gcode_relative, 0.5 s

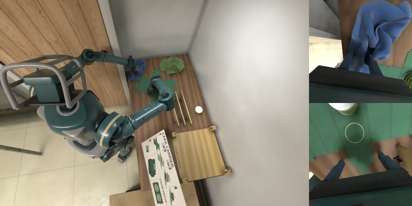R 517 -202 39, 0 0 -100, 45 -89 0, 100. L 601 73 36, 23 13 -96, 43 -90 -2, 44. Base. Camera -24 -460 1179, 37 18 -91, 51 -86 4

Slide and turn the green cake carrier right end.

T1 G91 G1 X-7.5 Y-3.8 Z-24.2 A0.0 B0.0 C0.3 S100.1
T2 G91 G1 X0.0 Y-0.3 Z-17.1
